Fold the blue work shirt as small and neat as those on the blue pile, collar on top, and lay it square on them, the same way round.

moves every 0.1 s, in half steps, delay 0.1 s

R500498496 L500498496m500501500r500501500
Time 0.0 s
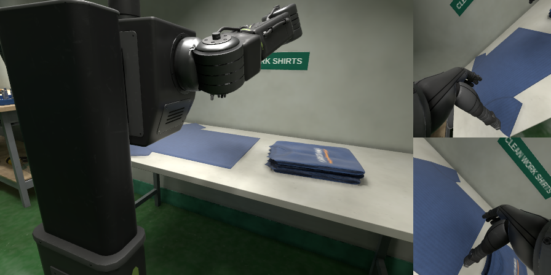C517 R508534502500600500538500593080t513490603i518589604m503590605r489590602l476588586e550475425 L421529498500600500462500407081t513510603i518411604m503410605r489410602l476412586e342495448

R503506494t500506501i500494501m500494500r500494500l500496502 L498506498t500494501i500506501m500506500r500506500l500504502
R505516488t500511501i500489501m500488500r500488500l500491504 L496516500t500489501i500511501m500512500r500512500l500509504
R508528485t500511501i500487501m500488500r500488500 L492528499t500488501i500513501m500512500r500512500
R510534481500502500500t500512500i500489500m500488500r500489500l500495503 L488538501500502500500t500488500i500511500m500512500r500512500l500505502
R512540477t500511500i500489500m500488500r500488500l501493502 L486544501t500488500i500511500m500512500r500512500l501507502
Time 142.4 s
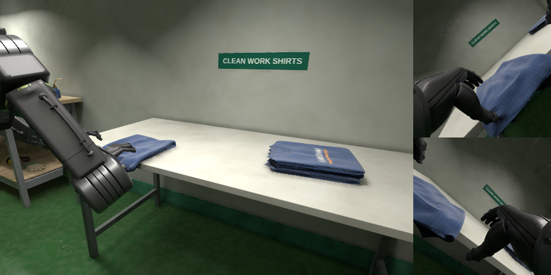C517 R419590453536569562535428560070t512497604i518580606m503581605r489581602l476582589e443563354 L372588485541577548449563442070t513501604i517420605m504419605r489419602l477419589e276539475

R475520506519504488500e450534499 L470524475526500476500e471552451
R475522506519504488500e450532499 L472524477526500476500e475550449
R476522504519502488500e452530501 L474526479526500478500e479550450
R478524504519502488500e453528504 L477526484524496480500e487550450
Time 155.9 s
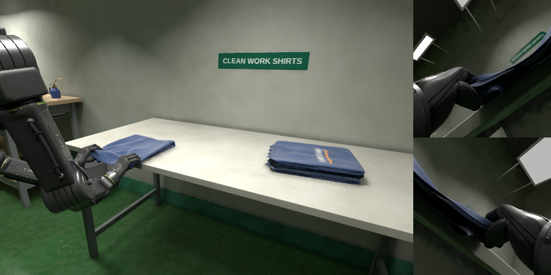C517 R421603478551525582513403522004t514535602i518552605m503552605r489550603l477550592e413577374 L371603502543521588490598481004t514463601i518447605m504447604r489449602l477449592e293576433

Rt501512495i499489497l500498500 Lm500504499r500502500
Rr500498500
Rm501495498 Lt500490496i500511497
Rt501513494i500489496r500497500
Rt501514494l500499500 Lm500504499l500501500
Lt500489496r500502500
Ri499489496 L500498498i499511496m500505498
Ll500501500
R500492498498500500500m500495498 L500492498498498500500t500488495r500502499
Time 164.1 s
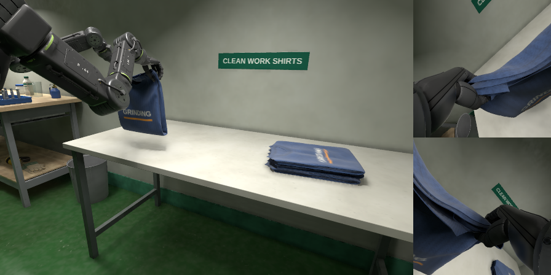C517 R439516514524593526541466584004t514534603i517551605m503550604r489546602l476547592e424525420 L389516538502600505456505410004t515465603i518448605m504449605r490453602l476453592e310496487

R500498498
hold
L500496496
hold
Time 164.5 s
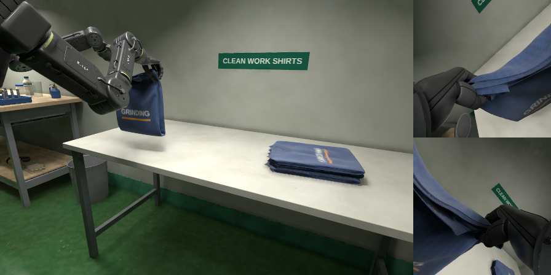C517 R439516514524593526541466584004t514534603i517551605m503550604r489546602l476547592e424525420 L389516539502600505456505410004t515465603i518448605m504449605r490453602l476453592e310496487

hold
hold
hold
hold
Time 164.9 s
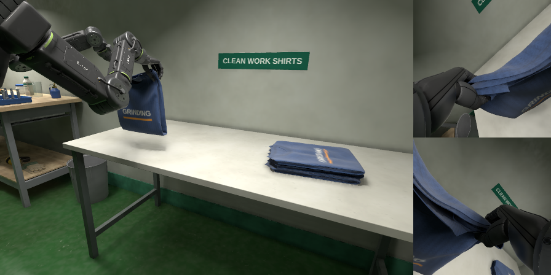C517 R439516514524593526541466584004t514534603i517551605m503550604r489546602l476547592e424525420 L389516538502600505456505410004t515465603i518448605m504449605r490453602l476453592e310496487

hold
hold
hold
hold
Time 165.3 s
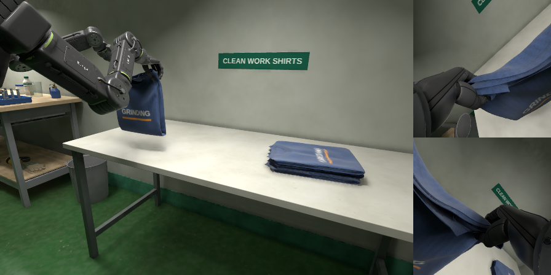C517 R439516514524593526541466584004t514534603i517551605m503550604r489546602l476547592e424525420 L389516538502600505456505410004t515465603i518448605m504449605r490453602l476453592e310496487

R504496496498496500500 L501496488498496502500e502482504
R509494495498492500500e522490498 L502494482496492502500e497464508
R513492493498490500500e533486495 L503492474494490503500e497448512
R513490491498488500500e539484492 L503492470492488503500e497440510
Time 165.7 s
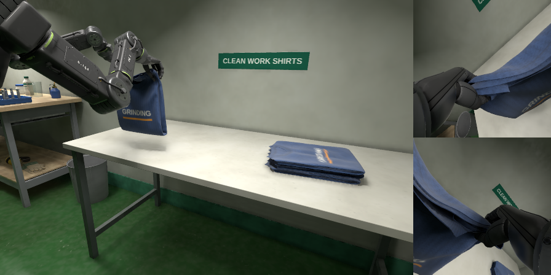C517 R440516514524594526538466586004t514534603i517551605m503550604r489546602l476547592e427524419 L389515537501600503459504409004t515465603i518448605m504449605r490453602l476453592e310491488

R515490491498486502500e537484492 L505492466490486503500e501436508
R515490491498484502500e537484490 L503492466490484503500i499512496e505434507
R517492492498484502500e537482490 L503490466489484505500e510434503
R517490492498484502500e537482488 L503490464489484505500e514434501
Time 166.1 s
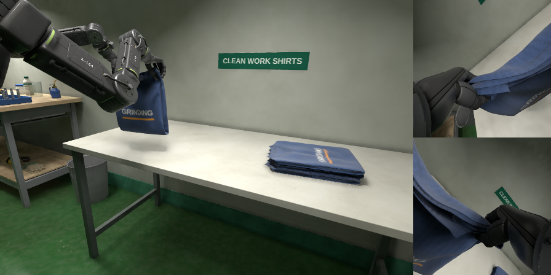C517 R442514513521594527531468589004t514534603i517551605m503550604r489546602l476547592e433522417 L390515531500600498467498406004t514465603i518449605m504449605r490453602l476453592e309481489

R517490492498482502500 L504490460487482505500e514434497
R517490492496480502500 L504490458488480503500t501484493e518434496
R519492490496480502500 L506488456486480503500e521434492
R517490492496480502500 L506488454486480503500e527438491
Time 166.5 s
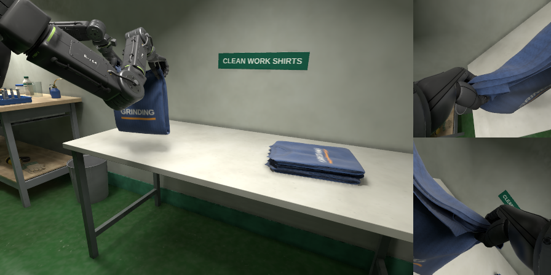C517 R445513512518595527522470593004t515534603i517551605m503550604r489546602l476547592e438519416 L391513525498600491477491403004t514465603i518449605m504449605r490453602l476453592e311470489

R519488492496478502500 L509488453485478505500m500505498r500502500e529440487
R519488492496478502500e531476491 L509488453483476504500e532444485
R517488492496476502500e539470488 L509488451484476502500e532446483
R517488490496476500500e546464484 L509488449484476502500e532450483
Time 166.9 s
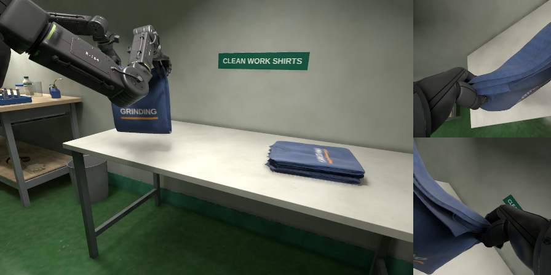C517 R448512511514596526510472596004t515534603i517551605m503550604r489546602l476547592e443516414 L393512517498598482490482402004t514465603i518449605m503450605r490453603l476453592e316460486

R517486490496476500500e546460484 L511488447484476502500e532454481
R517486492496474500500e544458484 L513486445484476500500t501484493e534456479
R515486491496474502500e540458486 L514488443482474500500e532460479
R515488491496474502500e529464491 L514488443482474500500e532464479
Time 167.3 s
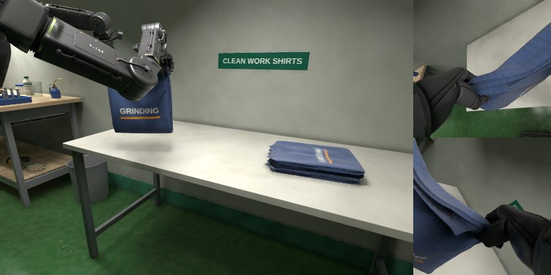C517 R451510510510596525497475597003t515534603i517551606m503550604r489546602l476547592e450510411 L395510508501596473503473404004t514465603i518449605m503450605r490453603l476453592e320453483

R513486491496474502500e520470496 L516488443482474498500e530468479
R513486491496474500500e518468498 L516488443482474498500e530472481
R511486491496474500500e518466498 L518488443482474496500e528476481
R511486491496474500500e516464500 L518488443482474496500e526480482
